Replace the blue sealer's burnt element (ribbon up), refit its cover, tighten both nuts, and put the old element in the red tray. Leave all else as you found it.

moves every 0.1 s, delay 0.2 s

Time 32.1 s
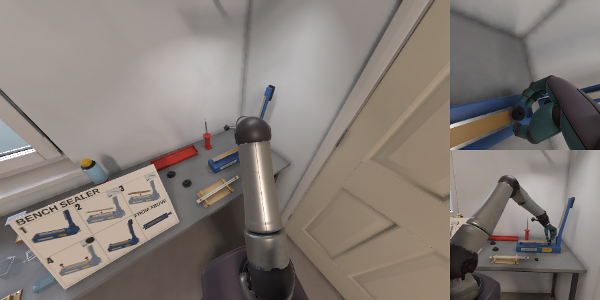C542 R535653436517598497518500598036t515522625i524572626m506573626r490540566l479540559e520560331

hold
hold
Rt500506500i500494500m500494500
hold
Rt500506500i500494500m500494500
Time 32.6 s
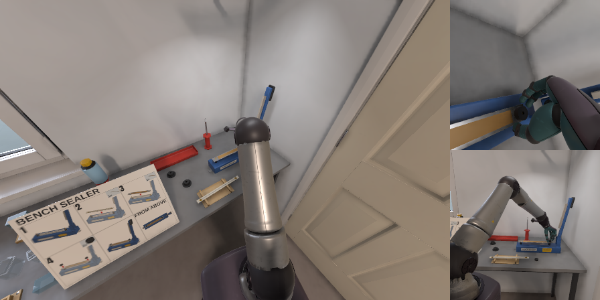C542 R535654436517598496518500598036t515522625i524572626m506573626r490540566l479540559e520561331

Rt500506500i500494500m500494500
Ri500494500m500494500
Rt500500499i500494500m500494500
R501500499t500503499i500498499m500498499
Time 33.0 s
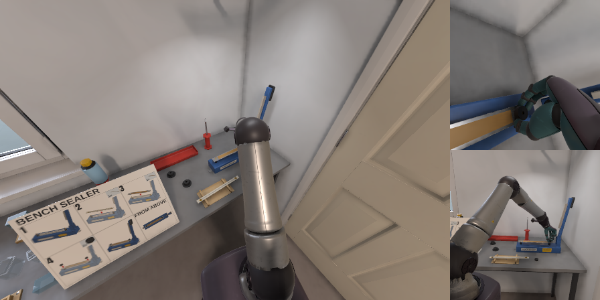C542 R535654436517598496518500598021t515528625i524564626m506564626r490540566l479540559e520561331

Rt501515496i499494498m500494497r500500499l500500499
Rt502526492i498490496m500490495r500500497l500500497
Rt503531488i497486495m499487494
R500499499500497500500i497485495r500500497
R500500499500483500500m499486494r500500497l501501498
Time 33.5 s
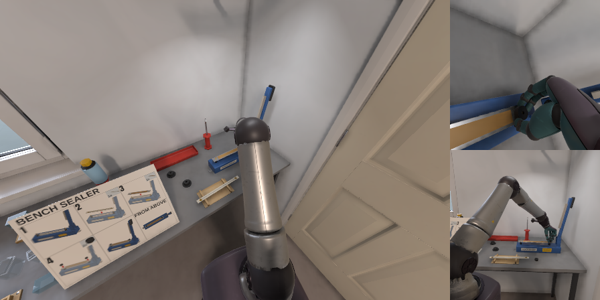C542 R535654435517598496518500598018t515530625i524562626m506562626r490540564l479540558e520561331

R501500498500466500500t504521493i499488496m500490496l501501498e563496497
R501500498500453501500i499488496m501491496r500500497l501501498
R501500497500447501500t503523492i499487495m501490495l500500498
R500500498500445501500t502525491i498485495m500489495r500501497l500500498
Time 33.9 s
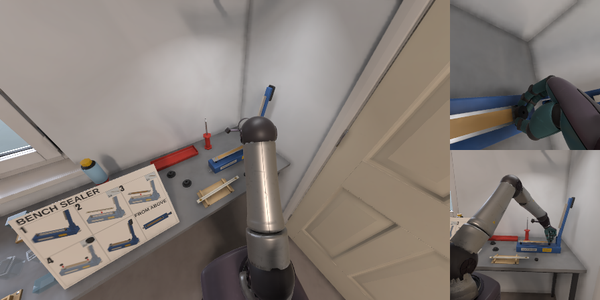C542 R535654435518598499503501600017t515531624i523563626m505561625r490540561l479540555e527560331

R500500498500442501500t503529489i497484494m499487494l500500498
R501499498500437501500l500501498
R502499497501441502500i497485495r500501499
R502499498501458503500
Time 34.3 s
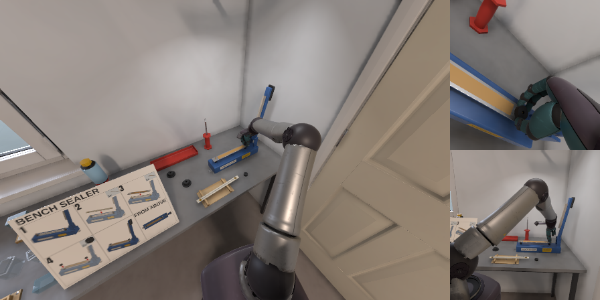C542 R534654436516598508445502583017t515530624i524562625m506561625r490541558l479541552e558567330

hold
R500499498r499501499
Rt501523492i498486495m500491496
Rt500520493i498487496m500492497
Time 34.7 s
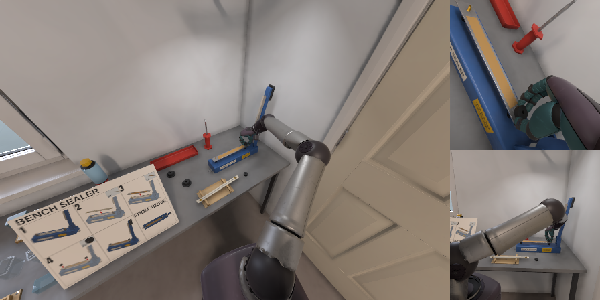C542 R535654435508598516410500544016t516531624i524563626m505561625r490542557l478542551e571583333

Rt500517495i498489497m500493497r500501499
Rt500507498i499495499m500497499
Rt501499500i500501500m500500499r500499500
Rt501498500i500503500m500502500r500499500
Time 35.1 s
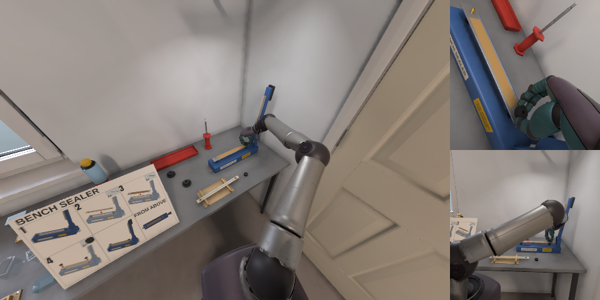C542 R535654435507599516410500543018t515530625i524563626m506562626r490543556l478542551e572584333

Rt501496500i500505500m500504500
Rt500489499i500511499m500512499r500499502l500499503
Ri500508499r500499506
Rt499494500m501507500r500499505l501497504
Rt499499500l501499504
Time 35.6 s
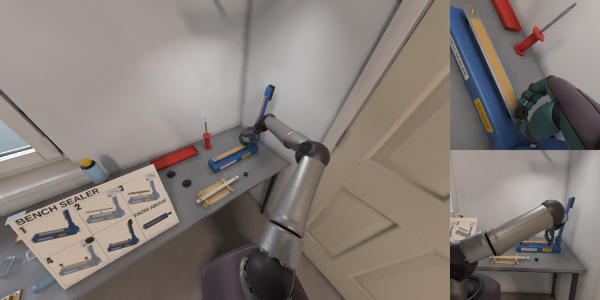C542 R535654435507599515410500543029t516525624i524570626m506568625r490541557l478541552e572584333

R499500500499507496500m500499500r500500502l500500503
R497502502497516491500i500499500m500499500r500500502l500500503
R495503502495524487500r500500502
R495503503494527486500r500500502
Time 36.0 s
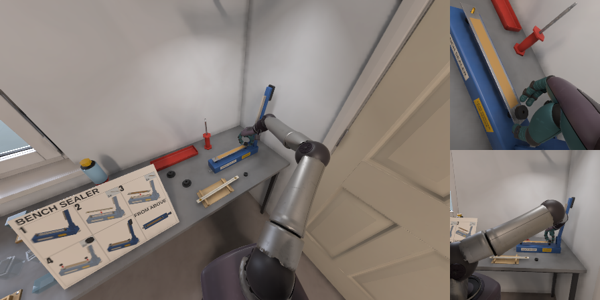C542 R535654435508599515410501544041t515519624i524574625m506575625r490540562l479539557e571583333

R496503503494528486500r500500502l500500501
R497503504495527486500r500500502
R498501503497521489500
hold
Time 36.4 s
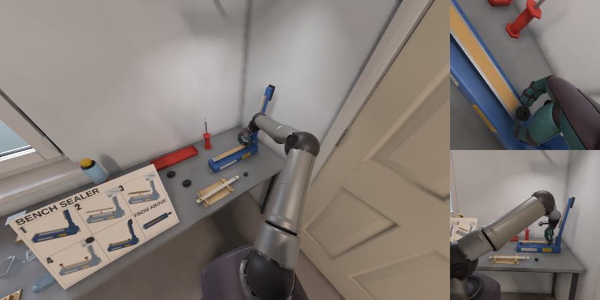C542 R534656436525597503427517567040t515519624i524574625m506574625r490540565l478539559e559575335

R500498500
hold
hold
R501499510
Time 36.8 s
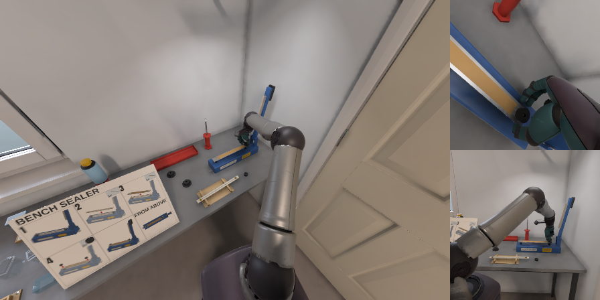C542 R534656437534594495443525578040t515519624i524573625m506574625r490540566l478539559e550572337

R502499520
R497500526
R489500523t500501500
R480499513t500503500
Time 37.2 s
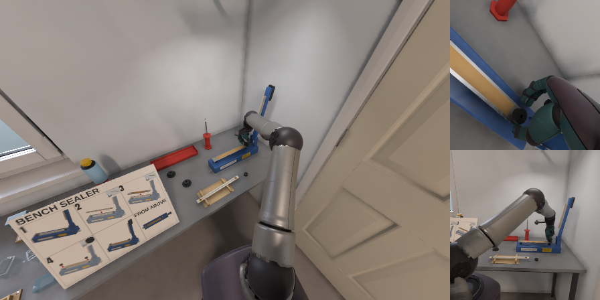C542 R535656439534594495443525578040t515519624i524573625m506574625r490540566l478539559e549574339

R475499503t501505500
R476499490t503506500
R482499480t506505500
R495500474t507501501
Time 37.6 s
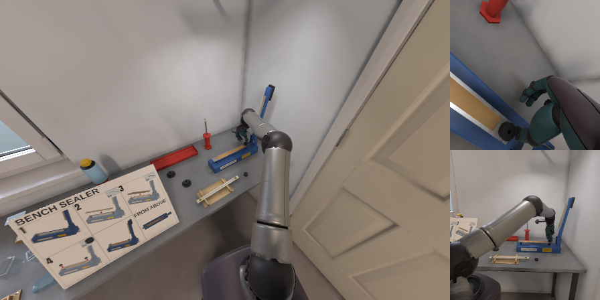C542 R530656445534594495442525578041t511518624i524573625m506574625r490540566l478539559e544580343

R508499475t504498501
R519499484t500496500
R524499495t498496500
R524499508t496494500
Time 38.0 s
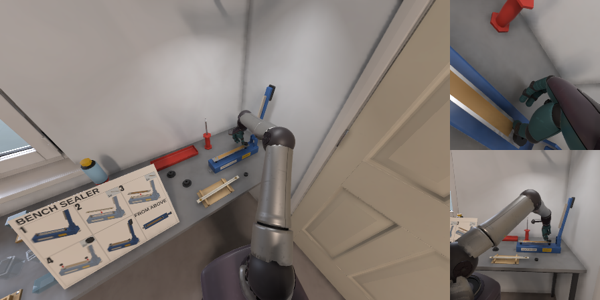C542 R527656439534594496442525578035t518524624i524573625m506574625r490540566l478539559e545573339

R519500518
R507499524t491498500
R493499523500500500500t492503500
R481499514t495505500
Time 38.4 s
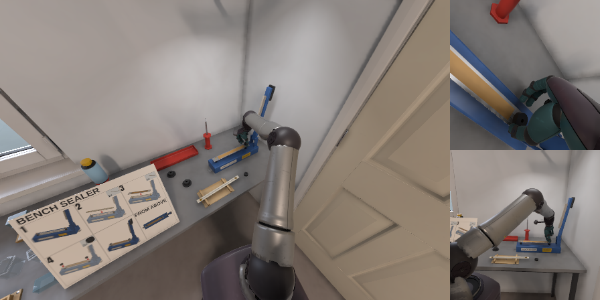C542 R534656440534594495443525578044t520515625i524573625m506574625r490540566l478539559e548574339

R476499502t498505500
R477499490t501505499
R483499480t504504500
R494499475t507501500e507477487
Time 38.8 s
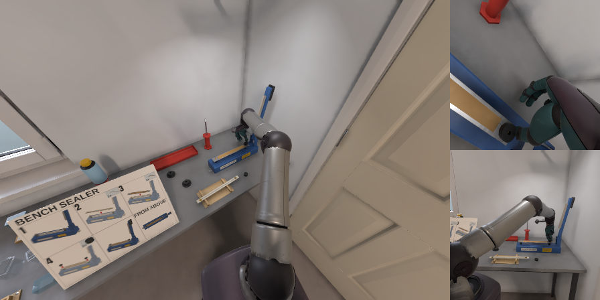C542 R530656445534594495443525578041t509518624i524573625m506574625r490540566l478539559e544580343

R507500475t508497501e513479486
R519500484t507494501e516489490
R527500494t504490502e515499496
R525500508t500490501e510512504
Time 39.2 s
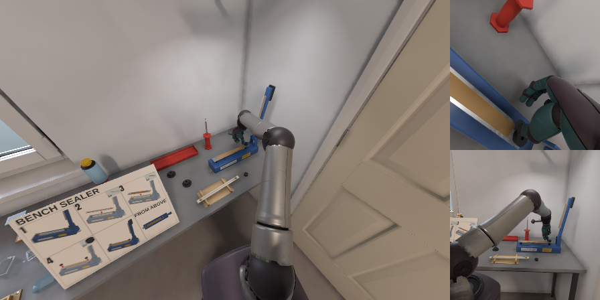C542 R527656439534594495443525578031t514528623i524573625m506574625r490540566l478539559e545573339

R520500517t496491501
R508499523t492495500
R495499523t491502500
R482498514t493506500
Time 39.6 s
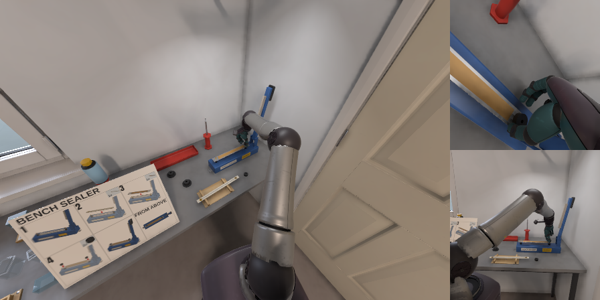C542 R533656440534594495443525578045t523514625i524573625m506574625r490540566l478539559e548575339

R475498503t496508500
R476498490t500510500
R481499480t504508500
R493500475t510505500
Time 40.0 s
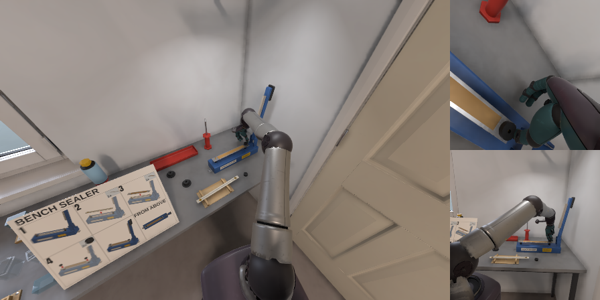C542 R531656445534594495443525578045t509514624i524573625m506574625r490540566l478539559e544580342

R505500474t513499501
R520500484t509495501
R526499495t505492501
R524500508t501493501
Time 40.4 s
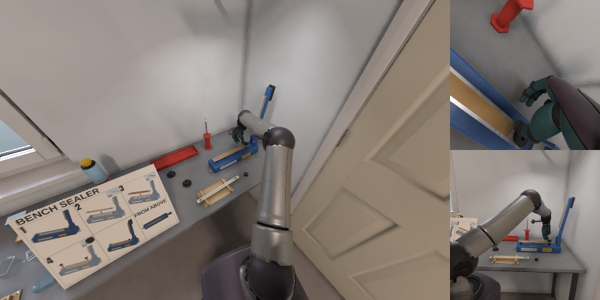C542 R527656439534594495442525578031t515528623i524573625m506574625r490540566l478539559e545573339

R519500517t497493501
R508500523t493495501
R495499523t492502500
R482499515t491507499
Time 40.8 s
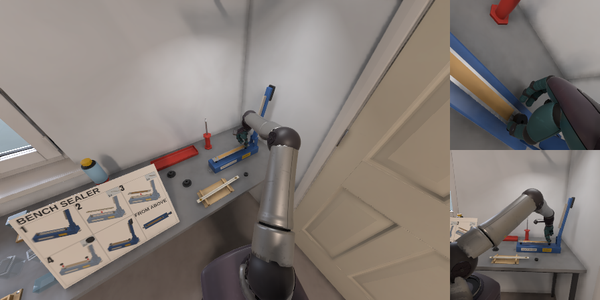C542 R533656440534594495443525578043t525515625i524573625m506574625r490540566l478539559e548574339

R474498504t494510499
R475498491t499511499
R481498480t504510500
R494500474t508505500
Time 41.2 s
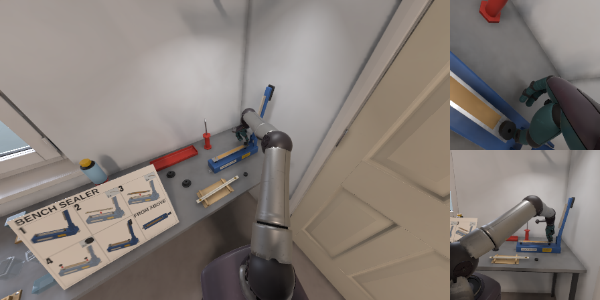C542 R531656445534594495443525578045t509514624i524573625m506574625r490540566l478539559e544580342

R507500475t508499501
R519500484t505496501
R525500495t502492502
R524500508t499491501
